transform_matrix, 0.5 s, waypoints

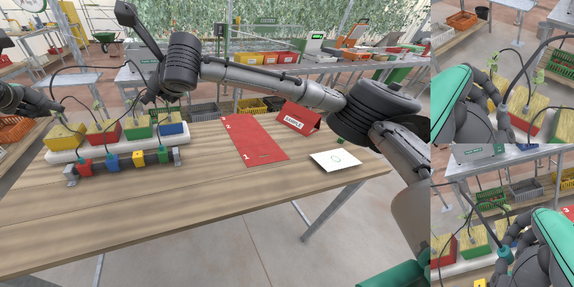R 556 27 1168, 37 63 -68, 87 -49 3, 4, tips 17 33 106, 19 59 108, 7 45 63, -10 43 56, -22 42 51. L 652 280 1120, 47 -45 -76, -70 -71 -1, 3, tips 18 -34 106, 18 -58 107, 7 -45 63, -11 -43 56, -22 -42 51. Base. Head -16 35. Camera 121 -24 1351, 74 -23 -64, -28 -96 2
right matrix: 0.315 0.872 0.374 0.556 0.609 -0.488 0.625 0.027 0.728 0.031 -0.685 1.168; gripper: 0.004; thumb: 0.017 0.033 0.106; index: 0.019 0.059 0.108; middle: 0.007 0.045 0.063; ring: -0.010 0.043 0.056; little: -0.022 0.042 0.051
left matrix: 0.532 -0.702 0.474 0.652 -0.536 -0.712 -0.453 0.280 0.655 -0.013 -0.755 1.120; gripper: 0.003; thumb: 0.018 -0.034 0.106; index: 0.018 -0.058 0.107; middle: 0.007 -0.045 0.063; ring: -0.011 -0.043 0.056; little: -0.022 -0.042 0.051
base: 0.000 0.000 0.000
head: -0.283 0.612

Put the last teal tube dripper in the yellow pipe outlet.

right matrix: 0.310 0.870 0.383 0.555 0.599 -0.491 0.632 0.034 0.738 0.034 -0.673 1.170; gripper: 0.000; thumb: 0.018 0.039 0.104; index: 0.020 0.049 0.103; ring: -0.010 0.044 0.055; little: -0.021 0.042 0.051
left matrix: 0.530 -0.699 0.480 0.652 -0.530 -0.715 -0.456 0.282 0.662 -0.013 -0.749 1.122; gripper: 0.000; thumb: 0.018 -0.040 0.103; index: 0.019 -0.051 0.103; middle: 0.006 -0.045 0.063; ring: -0.010 -0.043 0.056; little: -0.021 -0.041 0.051
base: 0.000 0.000 -0.001
